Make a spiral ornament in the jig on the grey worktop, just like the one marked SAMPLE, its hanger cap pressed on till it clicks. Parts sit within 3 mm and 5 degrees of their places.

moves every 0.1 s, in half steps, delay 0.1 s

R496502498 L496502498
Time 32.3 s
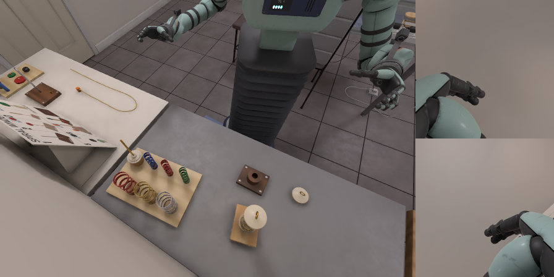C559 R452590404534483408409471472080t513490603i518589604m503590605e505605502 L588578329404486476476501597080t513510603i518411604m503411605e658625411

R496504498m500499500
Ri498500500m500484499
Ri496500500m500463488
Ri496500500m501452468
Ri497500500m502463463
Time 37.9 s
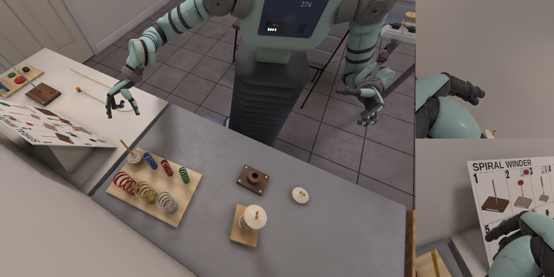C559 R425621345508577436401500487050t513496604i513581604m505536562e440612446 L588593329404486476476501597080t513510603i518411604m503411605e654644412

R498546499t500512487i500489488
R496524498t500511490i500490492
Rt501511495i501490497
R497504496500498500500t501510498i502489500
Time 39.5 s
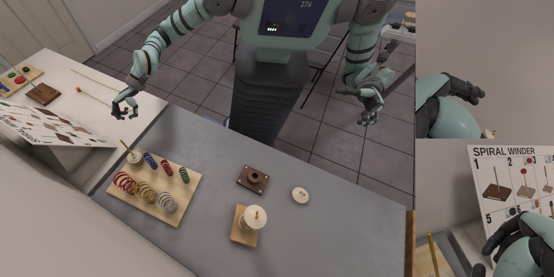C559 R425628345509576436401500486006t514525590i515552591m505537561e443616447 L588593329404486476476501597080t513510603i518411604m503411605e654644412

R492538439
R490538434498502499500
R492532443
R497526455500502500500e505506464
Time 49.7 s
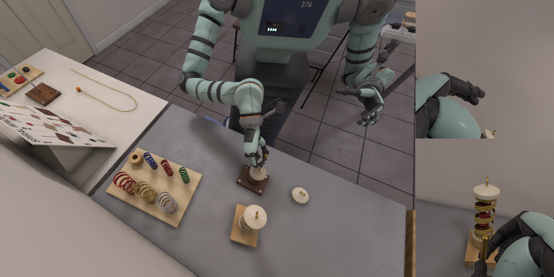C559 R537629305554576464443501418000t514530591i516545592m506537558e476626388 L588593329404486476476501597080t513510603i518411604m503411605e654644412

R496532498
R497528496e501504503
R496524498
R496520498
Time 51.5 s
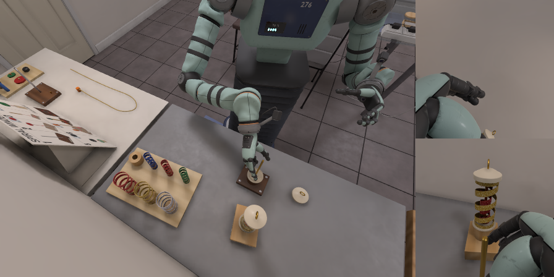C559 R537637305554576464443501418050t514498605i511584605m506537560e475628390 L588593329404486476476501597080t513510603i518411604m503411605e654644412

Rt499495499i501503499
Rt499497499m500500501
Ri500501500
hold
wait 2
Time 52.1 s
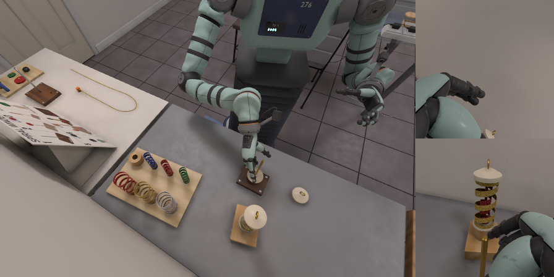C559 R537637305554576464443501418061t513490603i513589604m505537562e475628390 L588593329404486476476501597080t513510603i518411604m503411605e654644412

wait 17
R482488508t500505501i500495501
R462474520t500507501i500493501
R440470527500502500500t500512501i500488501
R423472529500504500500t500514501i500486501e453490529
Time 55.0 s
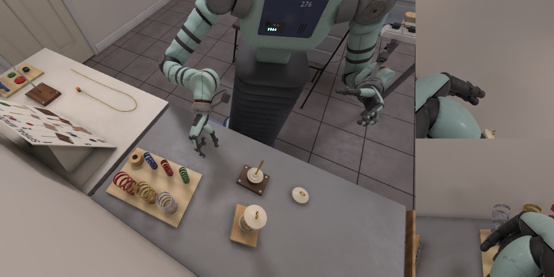C559 R491630318542575448422501438026t513512605i513565605m505536562e452624415 L588593329404486476476501597080t513510603i518411604m503411605e654643412

R402508518498522499500t500502500i500499500m500501500e471484546
R402508518498522499500t500503500i500497500e476488544
R403510516500524500500i500501500m500500501e483490541
R408508514500522500500e486488535
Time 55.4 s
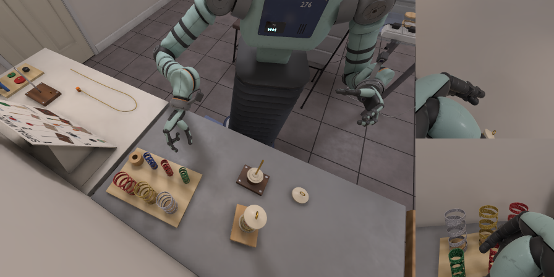C559 R472630322534574442413501450023t513514605i513563605m505537562e447622423 L588593329404486476476501597080t513510603i518411604m503411605e654644412

R426506510499518502500e489490528
R449506507497512501500
R471506503500506500500
hold
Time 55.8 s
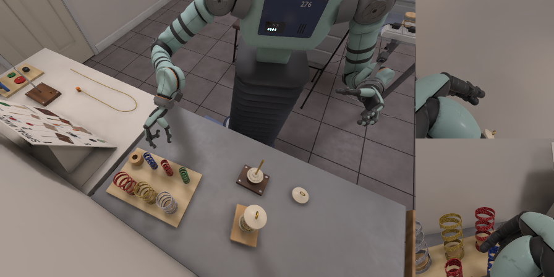C559 R455631325526573437407500462023t513514605i513564605m505536563e445619430 L588593329404486476476501597080t513510603i518411604m503411605e654643412

hold
hold
hold
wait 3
R503522477
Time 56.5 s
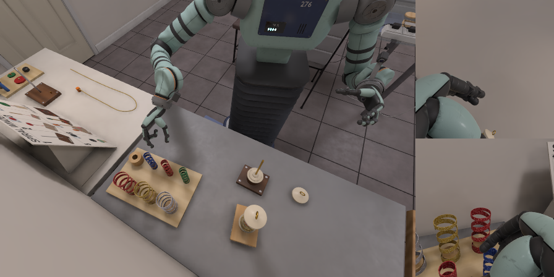C559 R455631325526573437407500463023t513514605i513564605m505536563e445619430 L588593329404486476476501597080t513510603i518411604m503411605e654643412

R507538456498502499500
R506542451
R507540458
R506538467
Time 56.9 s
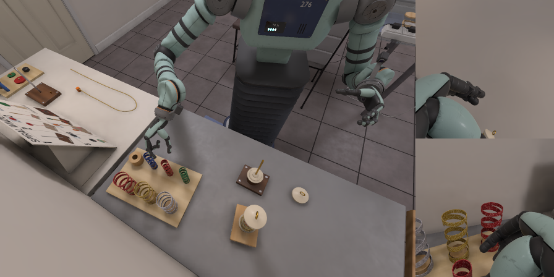C559 R457638317525573436407500463023t513514605i513564605m505536563e448622424 L588593329404486476476501597080t513510603i518411604m503411605e654644412

R505534473
R502520483
R498510495
hold
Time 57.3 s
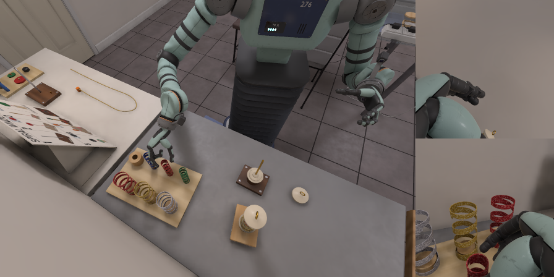C559 R458643312525573436407500463023t513514605i513564605m505536563e451625420 L588593329404486476476501597080t513510603i518411604m503411605e654644412

hold
hold
R497504501t500503500i500497500
Rt500505500i500495500
Rt500505500i500495500
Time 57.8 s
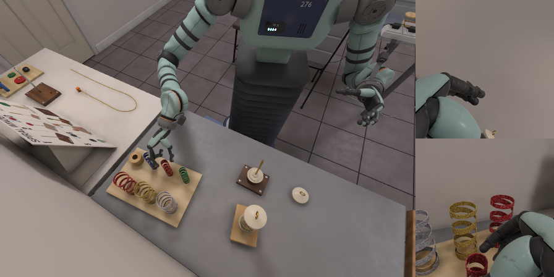C559 R458643313525573436407500463021t513516605i513563605m505536563e451625420 L588593329404486476476501597080t513510603i518411604m503411605e654643412

Rt500505500i500495500
Rt500505500i500495500
Rt500505500i500495500
Rt500505500i500495500
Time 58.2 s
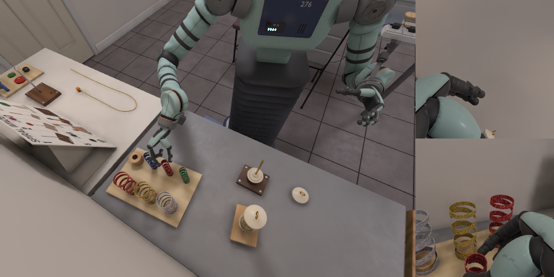C559 R458643313525573436407500463013t513521605i513557606m505536563e451625420 L588593329404486476476501597080t513510603i518411604m503411605e654643412

Rt500503499i500497499
Rt500506498i501493498m500500498
Rt500507498m500500497
Rt501508498i501492498
Rm500500497
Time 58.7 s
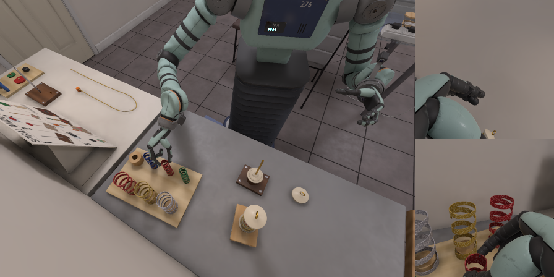C559 R458643313525573436407500463011t513522604i513556605m505536561e451625420 L588593329404486476476501597080t513510603i518411604m503411605e654644412

Rm500500497
hold
hold
R496478498m500500497e489490499
R496448498
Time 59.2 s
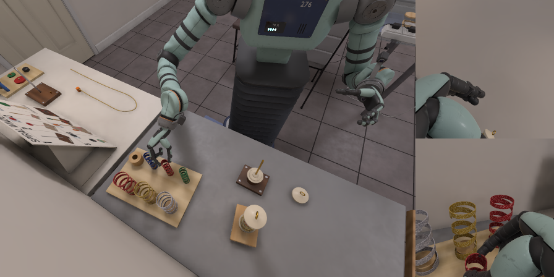C559 R458643313525573436407500463011t513523604i513556605m505536557e451625420 L588593329404486476476501597080t513510603i518411604m503411605e654643412

R499424497
R505408496
R522410496500496500500e491474466
R542418493500492500500e496474457
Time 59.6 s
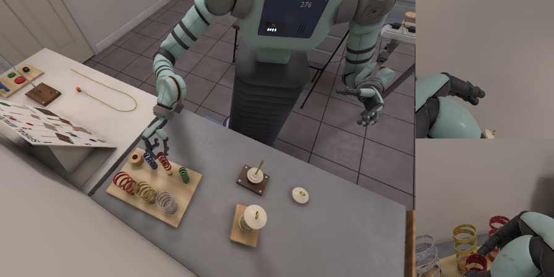C559 R459624313525573436407500463011t513523604i513556605m505537555e448619414 L588593329404486476476501597080t513510603i518411604m503411605e654644412

R564438491500484500500
R583456490500478500500
R592466490500476500500
R594474489500476500500
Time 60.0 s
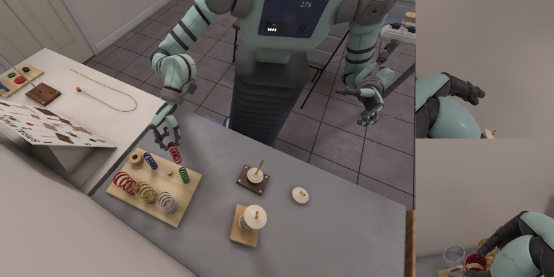C559 R473611312532573439411499454011t513523604i513556605m505537555e449617407 L588593329404486476476501597080t513510603i518411604m503411605e654644412

R597474488500476500500
R595474487503476499500e530488439
R594474489503476499500e535484439
R596474490500476500500e541486440
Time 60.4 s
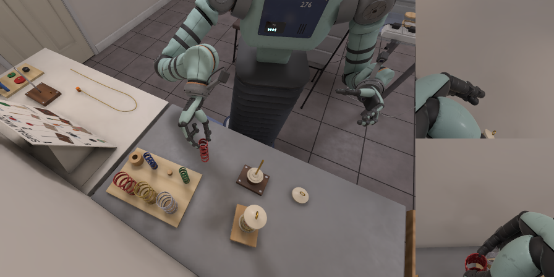C559 R498603310543573447422499437011t513523604i513556605m505537555e457615392 L588593329404486476476501597080t513510603i518411604m503411605e654644412

R594478489500476500500e545486442
R594484489501476498500e545486445
R594492489501478498500
R591498487500480500500
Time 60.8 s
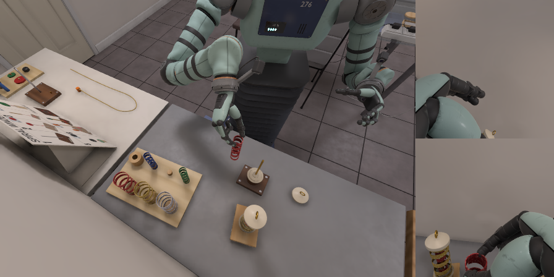C559 R517599308550573454433499426011t513523604i513556605m505537555e464613384 L588593329404486476476501597080t513510603i518411604m503411605e654644412

R574502490498484499500
R551506493498488499500
R524506497
hold
